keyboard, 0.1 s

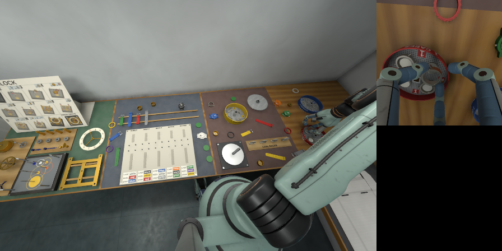R 721 665 331, 0 100 1, 35 -1 94, 39, tips 0 -29 146, 22 13 145, -24 15 146. Base. Head -6 63. Camera 1510, 0 89 46, 100 0 0

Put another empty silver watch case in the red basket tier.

> d1 f4 s1 i2 j1 x15
